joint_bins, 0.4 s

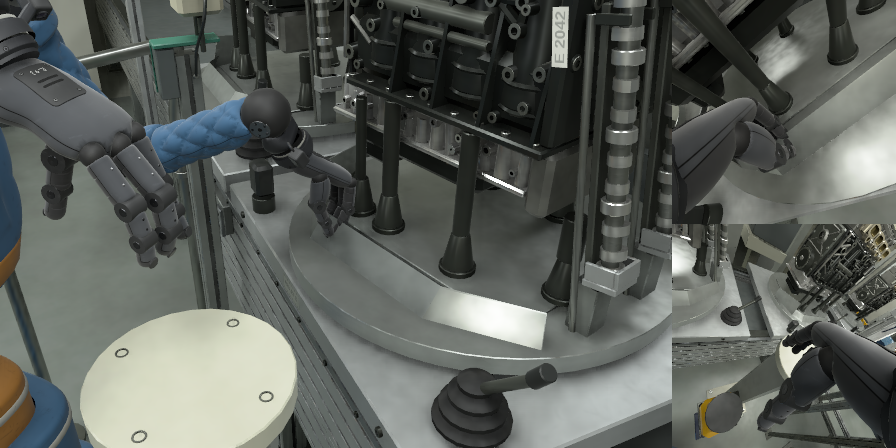R joints 107 18 -83 122 -117 103 -81, 466 -11 290, 0 0 -100, 100 0 0, 96, tips 17 -13 122, 29 106 123, 6 107 125, -18 107 121. L joints 10 24 11 114 4 -92 51, 474 448 23, 0 -13 -99, -58 -81 10, 0, tips 22 -42 122, 24 -55 123, 6 -51 125, -13 -53 120. Torso joints 237. Camera 810 -368 556, -32 80 -51, 93 37 -1

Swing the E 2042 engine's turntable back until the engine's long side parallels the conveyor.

128 128 128 128 128 128 128 255 128 128 128 128 128 128 128 128 128 128 128 128 118 143 137 125 151 140 109 0 128 128 128 128 128 128 128 128 128 128 128 128 128
